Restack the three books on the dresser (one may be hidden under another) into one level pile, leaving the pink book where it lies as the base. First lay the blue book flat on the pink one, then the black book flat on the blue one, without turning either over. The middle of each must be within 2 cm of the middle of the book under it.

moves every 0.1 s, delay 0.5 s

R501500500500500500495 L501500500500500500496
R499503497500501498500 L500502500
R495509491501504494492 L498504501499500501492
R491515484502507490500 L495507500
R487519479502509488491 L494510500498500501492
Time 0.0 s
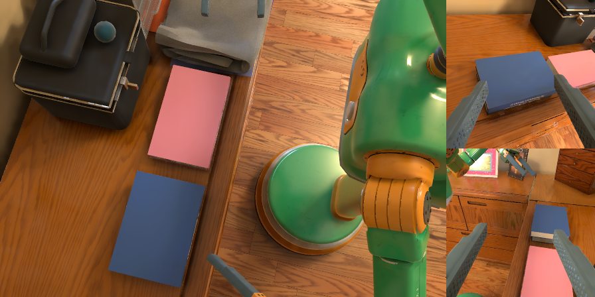C575 R502651351495529404400506507080e553652408 L488669247438552559552471581080e564667226

R486521477503510486500 L492512500498501501500
R485521475503511485492 L490513499498501501489
R486520475503512486500 L489514498
R486521475504513487491 L489516498499499501489
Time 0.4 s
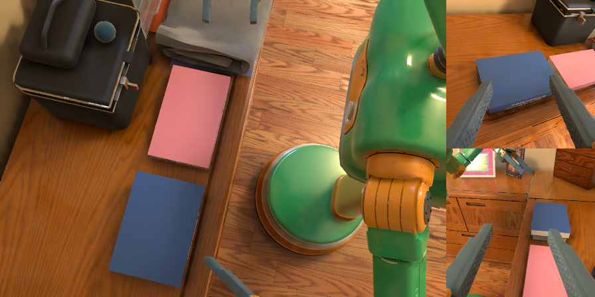C575 R500654349493530405401512511067e552653407 L487670247437552558552472581068e564668227

R487520475504513487500 L488516499499499501500
R488519475504513487492 L487516498499500501489
R488519476504513487500 L487516498499500501500
R488519476504514487491 L487516498499499501489
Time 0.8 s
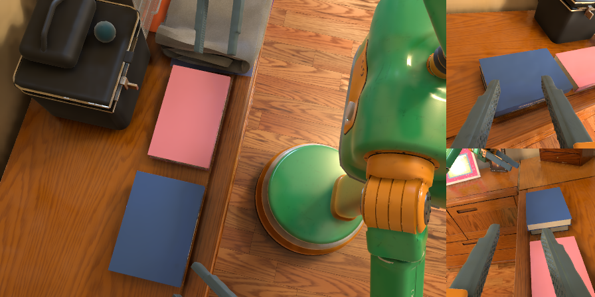C575 R493664337486537408410534528050e549656404 L482676246437552558553474581049e562668227

R488519476505514488500 L487516498499499501500
R489519476505514488491 L486516497499499501491
R490519476505514489500 L486515497
R490520477505515489493 L487515498500500500495
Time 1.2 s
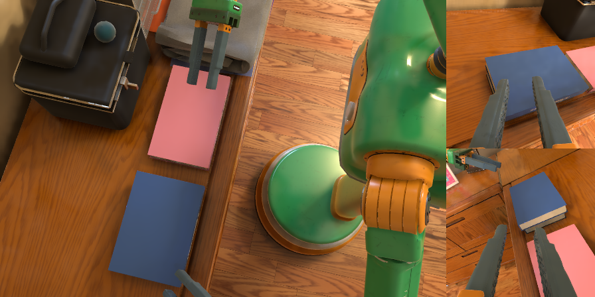C575 R487671327479545413423547543033e545656402 L476682246437552558554475581027e560669227

R490520478505515489500 L487515498
R491520479505515489494 L487515498499499500500
R491521480505516490500 L489513498499499499500
R491522481505516491500 L491512499499499499500
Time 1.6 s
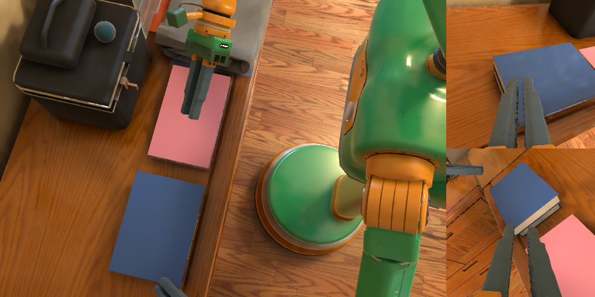C575 R482680316472555422443556560015e539655396 L470689245436551557553476581005e556670228

R492523483505516492500 L492511499
R493523485504516492500 L494509500499499499500
R494520489503514494500 L495506500
R496515493503510496500 L497504500499500500500
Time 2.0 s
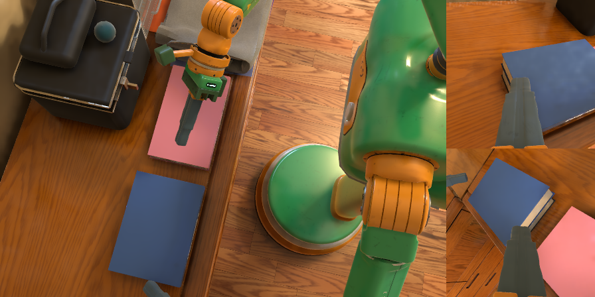C575 R477690306466567435470558576000e529654384 L463697243436552557553476581000e549671228

R499509497502506498500 L499502501499500500500
hold
L501499501
R501500501
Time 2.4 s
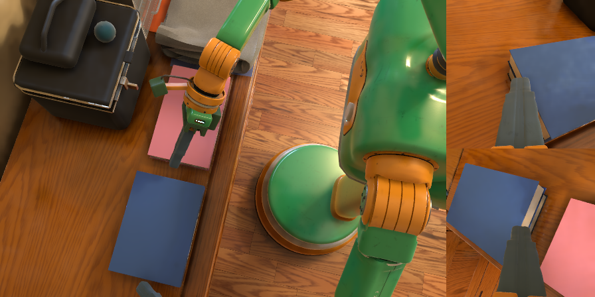C575 R473699299462575446492556583000e526656375 L460701243437553556552476582000e546671229

hold
hold
hold
hold
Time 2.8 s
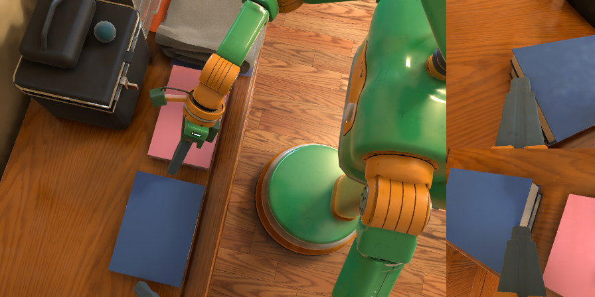C575 R472702298460577450500554584000e525657370 L459702243437554555552477582000e545671229

R502499501 L503499502
hold
R502500501
L501499501
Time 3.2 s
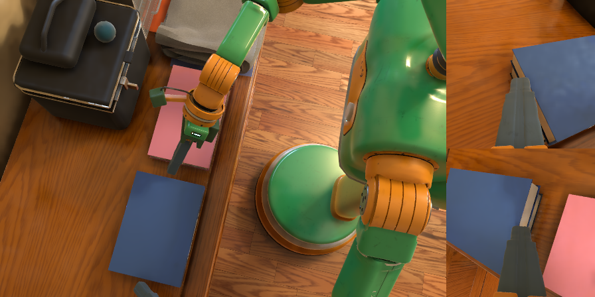C575 R472703298460577451500554584000e525657370 L459702243437554555552477582000e545671229

hold
R501501501 L501501501
R500508501500501500500 L500506500
R500515501 L499512499
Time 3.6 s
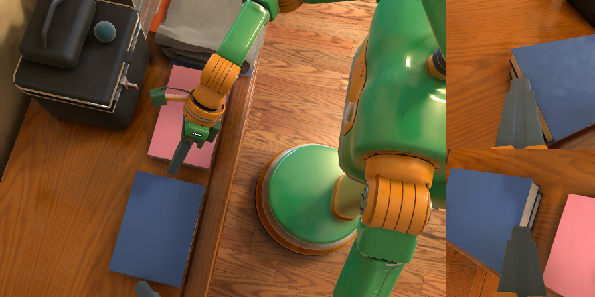C575 R472703298460577451500554584000e525657370 L459702243437554555552477582000e545671229

R500517500 L500513500
R501516501 L501511501
R501508501 L502506501
R502502501
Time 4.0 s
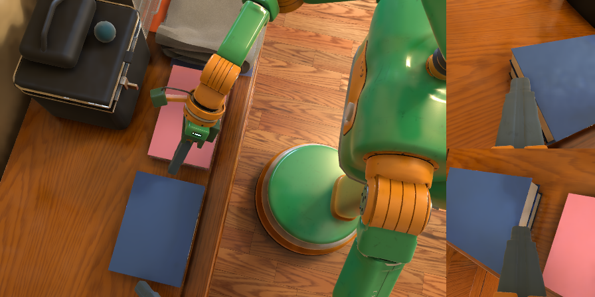C575 R472703298460577451500554584000e525657370 L459702243437554555552477582000e545671229

hold
hold
R501499500 L501499502
R500499495 L502499506
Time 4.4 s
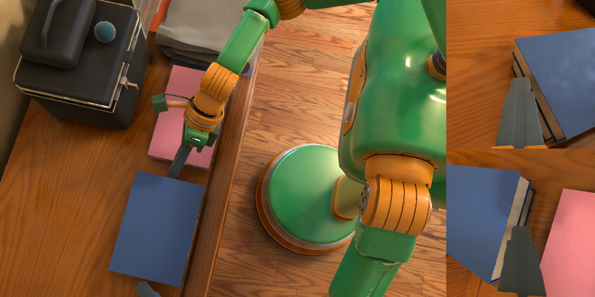C575 R472710298459577451500554584000e527660368 L459708243437554555552477582000e544672231

R499499491 L503500510
R499499490 L504500511
R499499489 L504500512
R500499492 L503500510
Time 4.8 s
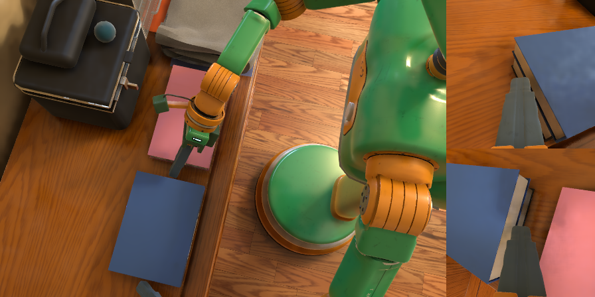C575 R472710298459577451500554584000e527660369 L459708243437554555552477582000e544672231

R501499493 L502499508
R502495494 L502495508
R502490495 L503490509
R502485496 L504487510
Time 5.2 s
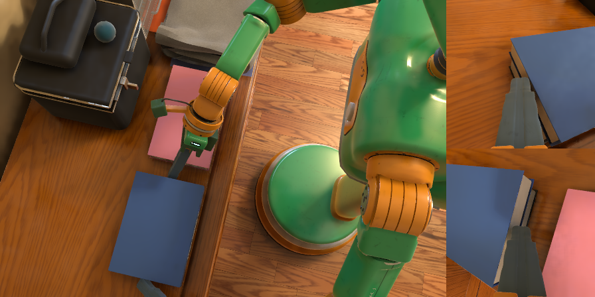C575 R471710296459578453501552585000e526660366 L459708244435555553551478584000e545673231

R503484497 L504486511
R503489496 L504490510
hold
hold
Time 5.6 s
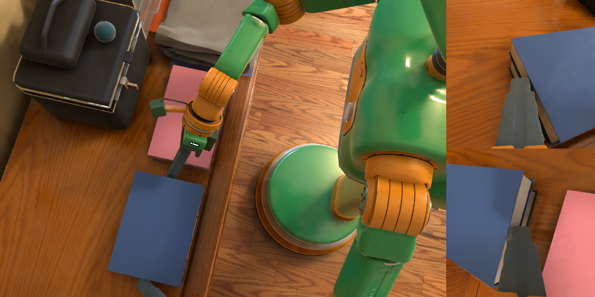C575 R471709297459578453501552585000e526659366 L459706245435555553550478584000e546672230

R501497494 L503499509
R503497499 L504499513
R505497504 L505499519
R506498512 L507499526501502500500
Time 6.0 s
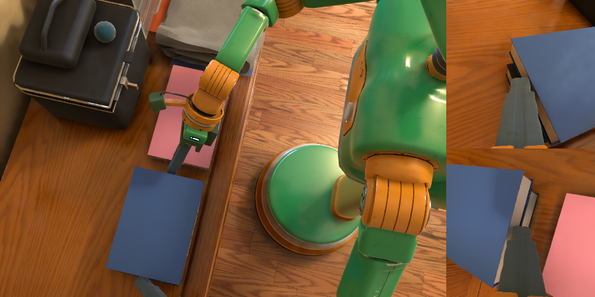C575 R472705298459578453502552585000e525658368 L459702246435555553551478583000e547672229

R507498519 L509500532
R508498526 L510500539
R509498530 L510499544
R509499533 L511499546
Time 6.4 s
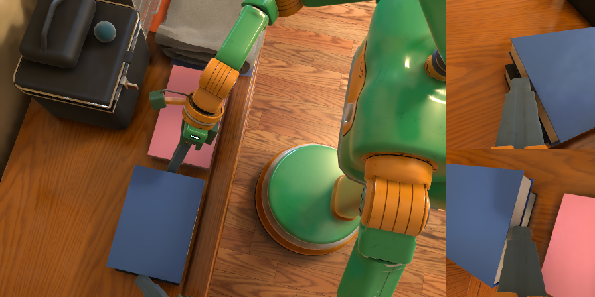C575 R472705299459578453501552585000e525658369 L459702247435555553551478583000e548672230

R509499534 L512500547
R509499534498500500500 L512500547e502511511
R509499533 L511499546e499512513
R509499533 L511499546e497513515
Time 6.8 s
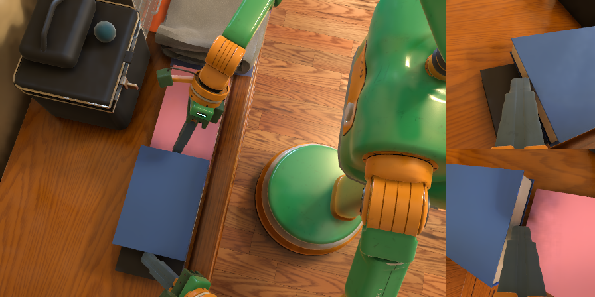C575 R475705310459578453501552585000e528658379 L462702259435555553550479584000e552674231

R509499534 L512499547502503500500
R509499534 L512499547
R509499534 L511498548
R509500533 L511499547502503500500
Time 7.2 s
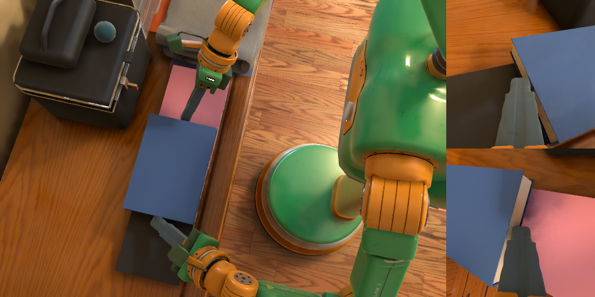C575 R479705329459578453502553585000e538657395 L466703277435555553550479584000e555678235

R507502529 L511501543
R505508519 L509507533
R503514509 L507513523
R501513499 L506514513
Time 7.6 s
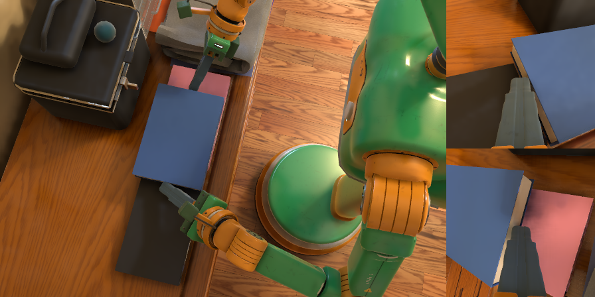C575 R482705344459578453502553585000e546655403 L469703292435555553550479584000e555683241

R501510494 L505510508
L504505506
hold
hold
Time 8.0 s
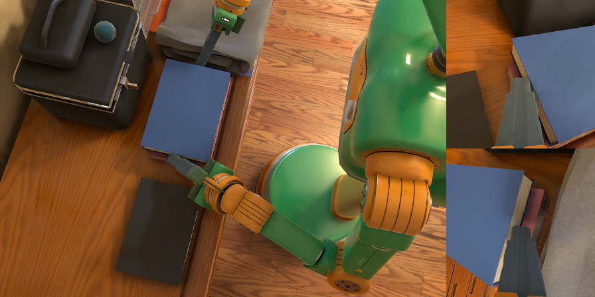C575 R485708358459578452502553585000e555654408 L472706306435555553551479584000e555688251

R501500498 L502503500
R503499504 L501501494
R502493504e502493503 L500495494
R502487501 L500488496
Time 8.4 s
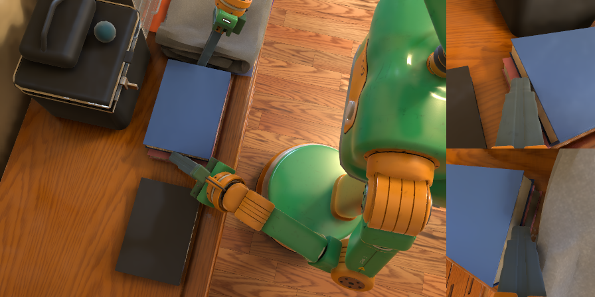C575 R486710358459578452502553585000e555655408 L473708306435553554551478583000e556688252

R502483492500498499500 L500484493
R500479482499495499500 L498483485
R496477470500495499500 L494484472
R492477460502496500500 L492487461
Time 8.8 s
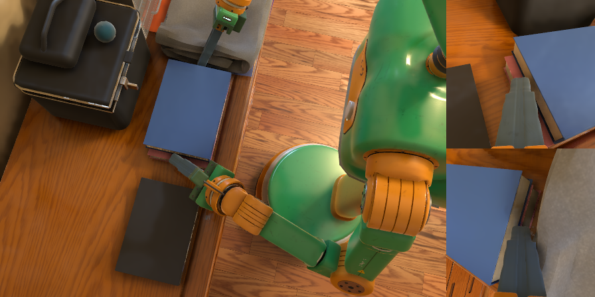C575 R486709359459577451501554584000e556654409 L472707305436554555552477582000e555687249

R488481454505498501500 L491491454
R485486452506501503500 L491495452500499500500
R484492451506503505500 L490497452
R484496452507504506500 L491499452
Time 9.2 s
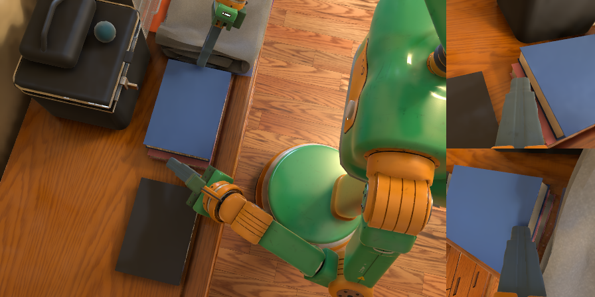C575 R486702355462577449498555584000e554651409 L472701300437554555553477582000e553686246

R483500452507505506500 L491502453
R483504452507506507500 L492505453500499501500
R486509452507506508500 L492508453e491497498
R489514454506506509500 L492511455500499500500
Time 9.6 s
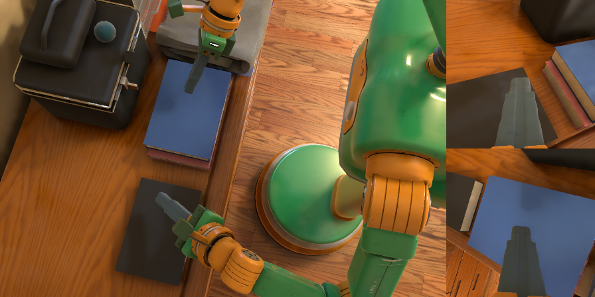C575 R479695335461580455496547588000e540650400 L468698282437554556553477582000e553678235

R495520458504505509500 L493516460
R502524465502503508500 L495520466
R508523478499500506500 L498521478
R511519490498498504500 L500518490
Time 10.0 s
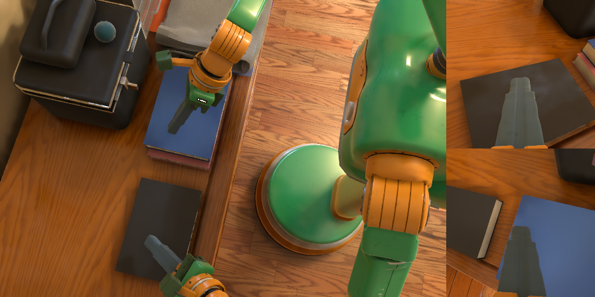C575 R471697312450581470500535594000e524650375 L463699259437553556553477582000e551673230

R508510498 L501511498
Re500500500 L501505500
R502501500499500500500
hold
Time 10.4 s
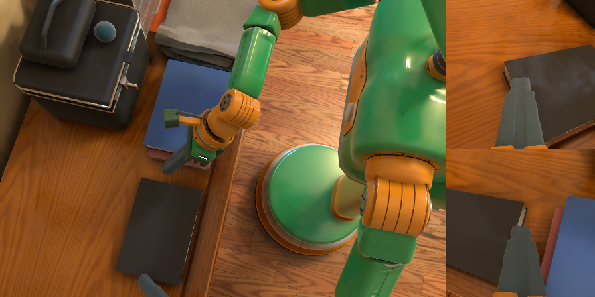C575 R470705297441577477502530595000e523654360 L459705245437553556553476582000e546672230

hold
R499508503 L500505500
R498517505 L499512499
R499520504 L499514500
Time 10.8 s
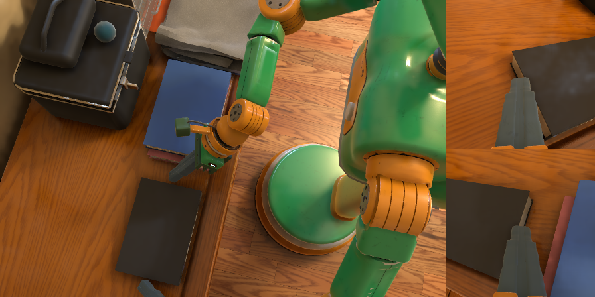C575 R472709296440575474499532595000e525658359 L459709243436554555552477582000e544673231

R501518502 L501512501
R502510501500501500500 L502506500
hold
hold
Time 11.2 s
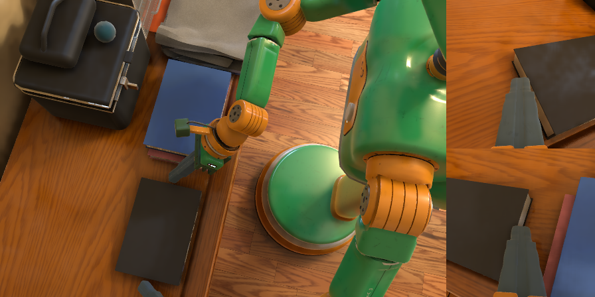C575 R471711296439575474499532595000e525658359 L459711243436554555552477582000e544673231

R501500501
hold
R501500500 L501499502
R500499496 L502499506
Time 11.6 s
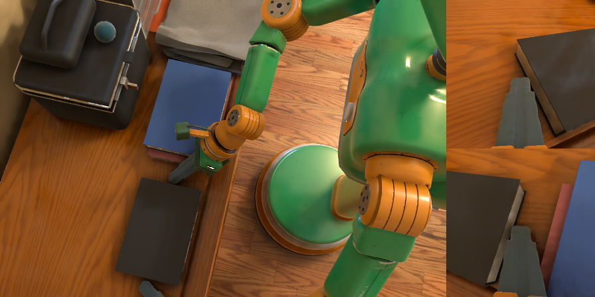C575 R471718297439575475500532595000e527662358 L458715242436554555552477582000e542674233

R500499492 L503500509
R499499491 L504500511
R500499489 L504500512
R500499491 L503500510
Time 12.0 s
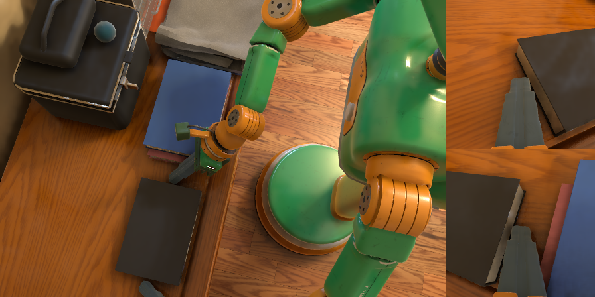C575 R471718297439575475500532595000e527662358 L458715242436554555552477583000e542674233

R501499493 L502499508
R501495494 L502496508
R501490494 L502490508
R502481494 L503482508
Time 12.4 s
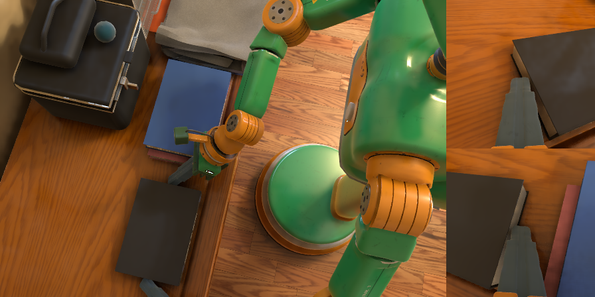C575 R470718295439576477502531595000e527662355 L459715244435555553550478584000e544675233

R503474495 L504475509
R503469495 L504470509
R502467496 L503468510
R501472496 L503473509
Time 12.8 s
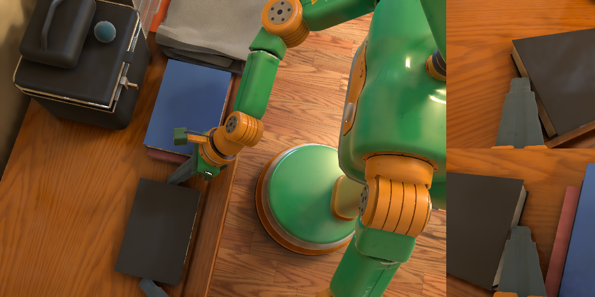C575 R470716295440576477502530595000e526661355 L458714244435555553550478584000e545674232

R501479495 L503480509
R501488494 L503489508
R501494494
hold
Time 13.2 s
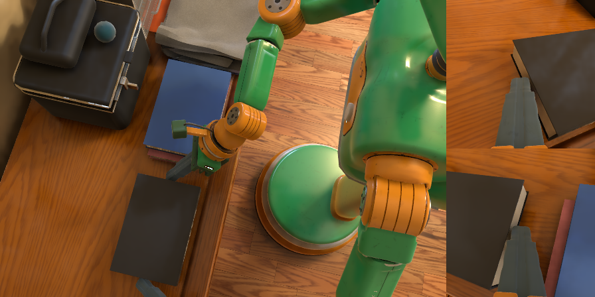C575 R471707296439576477502530595000e525657357 L459704245435555553550478584000e547672230

hold
R503497499 L504498513
R504497505 L505498519
R506498513 L507499526
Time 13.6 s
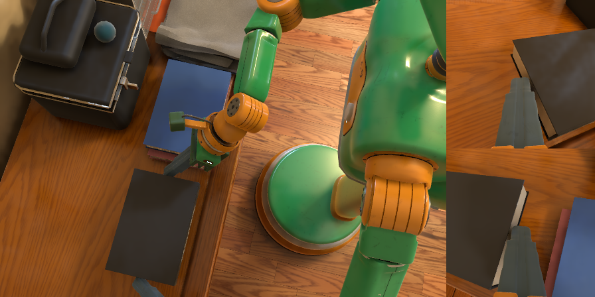C575 R470700296440576477502530595000e523653358 L459697245436555553550478584000e548669227

R507498519 L508499532
R508498526 L510499538
R509498531 L511499543
R509499533 L511499546
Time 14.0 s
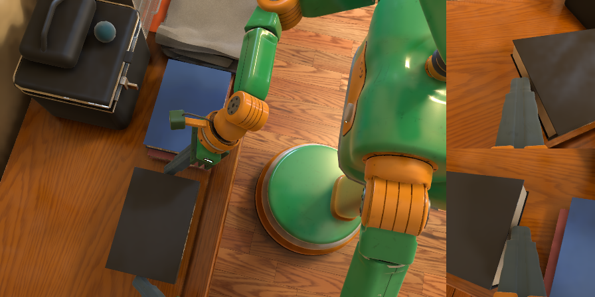C575 R471700298439576477502530595000e523653359 L459697247435555553550478584000e548669227

R509499533 L511500546501502500500
R509499534e514495534 L511500546e499510508
R509499534 L512499546502503500500e497512511
R509499533 L511498546
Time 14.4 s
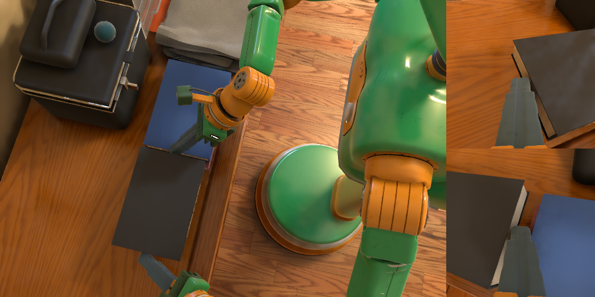C575 R474700309439576476502531595000e524654370 L462697258435555553550478584000e551671228

R509499533 L511499546
R509499533 L512499546
R509499534 L512499547
R509498532 L511499545502503500500
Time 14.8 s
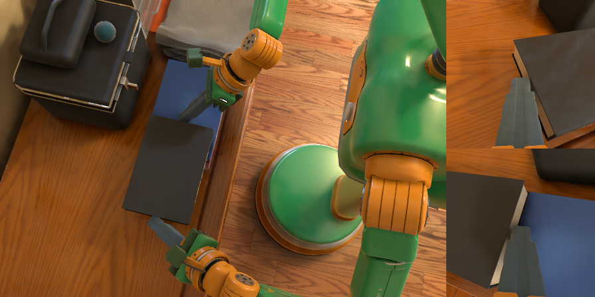C575 R478700327439576476501531595000e532653389 L466698277435555552550479584000e553675231

R508499530 L511499543
R506503523 L510502537
R504507515499499501500 L508506528
R503508504 L506509518
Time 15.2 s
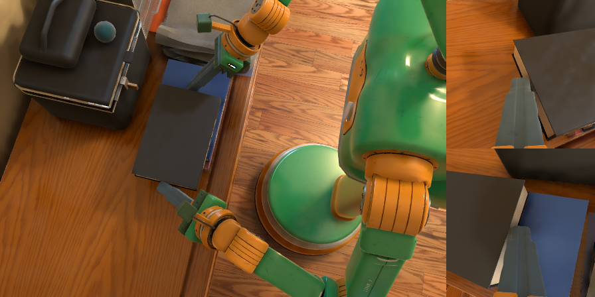C575 R481700342439576476501531595000e540652399 L469698291435555553550479584000e552679236

R501507497e500500500 L505509510
R501504493 L504505507
hold
L503503506
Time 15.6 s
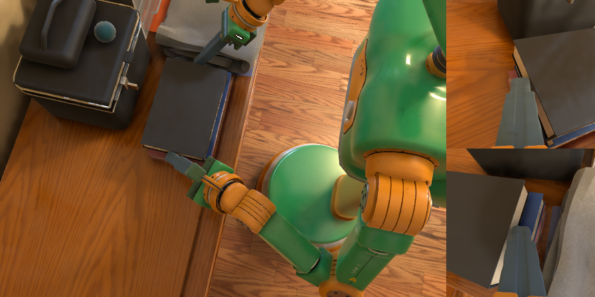C575 R484701356439576476502531595000e552649408 L472699305435555553550479584000e550685246

hold
R500500493 L503502505
R501499498 L502501500
R503498503 L501499495
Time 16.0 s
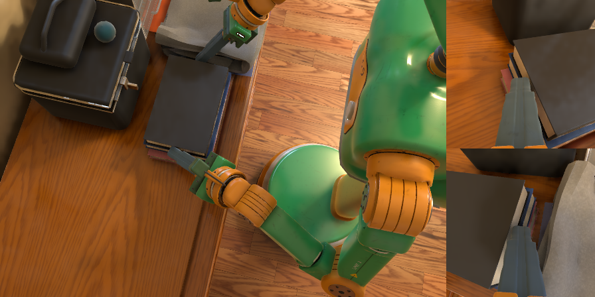C575 R485703358439576477502530595000e554649409 L473701307435554553551479583000e551686248

R503493504 L501494494
R502487502 L501488497
R501481500 L501482499
R502477501 L500477499
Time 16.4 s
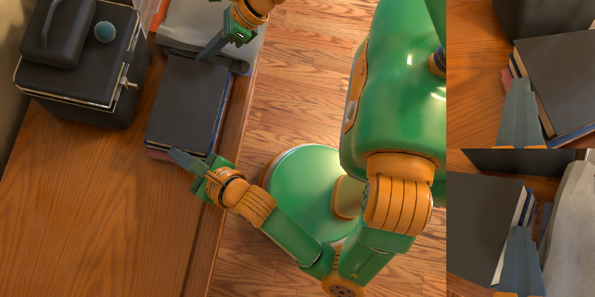C575 R485703358439576476501531595000e554649409 L473701307435554554551478583000e551686247

R508470504 L500470493
R517467507500500500540 L501465487501500500540
R526471511500500500540 L502468478501500500540
R530479513500500500540 L502475473500500500540
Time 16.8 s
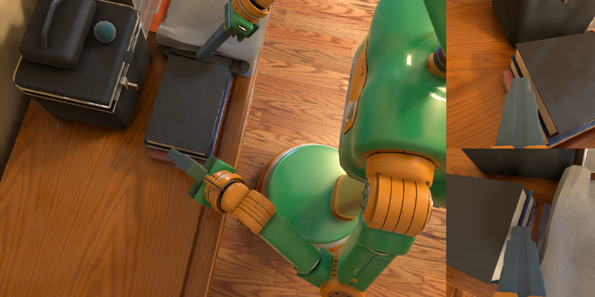C575 R486698359439575475500532595000e556646411 L473696306437554555552477582000e549685245

R526486512500500499540 L502482476500500501540
R518492509500500499529 L501488483500500501527
R509497504 L500494491
R503500501
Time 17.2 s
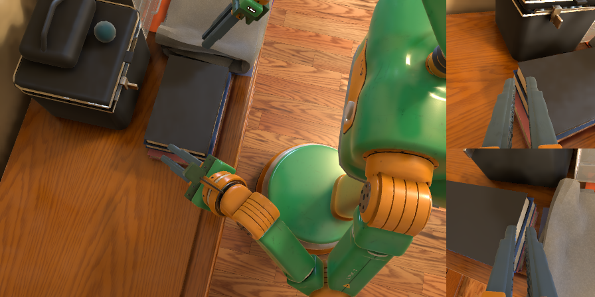C575 R492686362439575475501532595032e564640414 L473683300437554555552477582034e543681241

L500500499
hold
hold
hold
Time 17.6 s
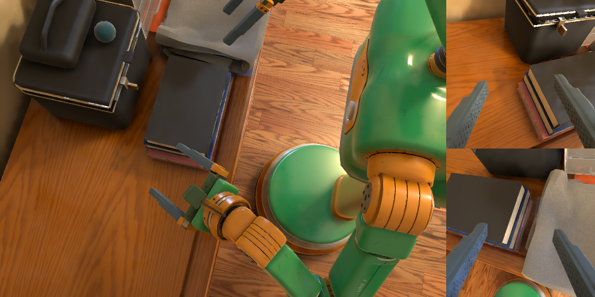C575 R500681365439575475501532595079e573638415 L474678293437554556553477582079e544678236

hold
R501500500
hold
hold
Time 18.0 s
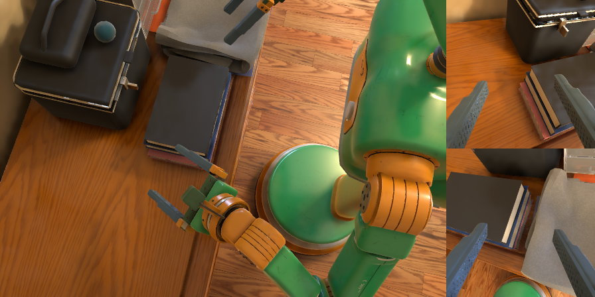C575 R500681365439575475501532595079e574638415 L473678293437554555553478582079e544677236

hold
hold
hold
hold
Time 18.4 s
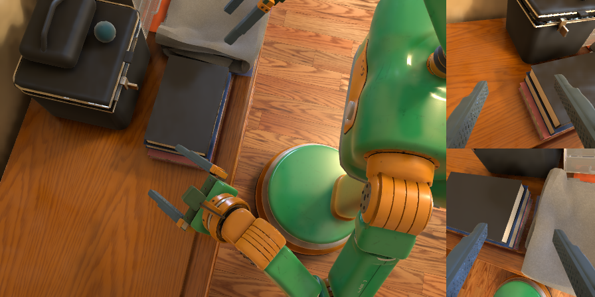C575 R500681366439575475501532595079e574638415 L473678293437554555553478582079e544677236

hold
hold
hold
hold
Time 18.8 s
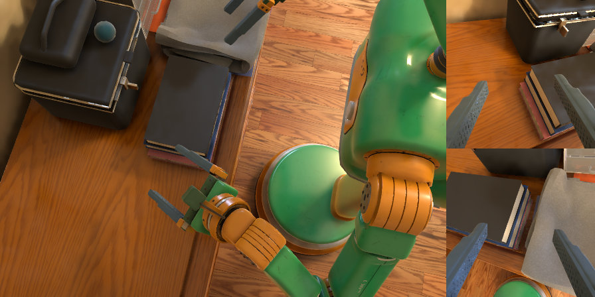C575 R500681366439575475501532595079e574638415 L474678293437554555553478582079e544677236

hold
hold
hold
hold
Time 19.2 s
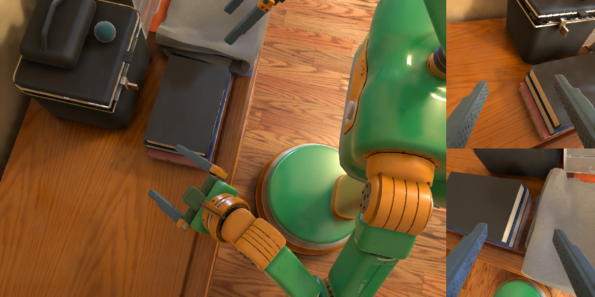C575 R500681366439575475501532595079e574638415 L474678293437554555553478582079e544677236

done
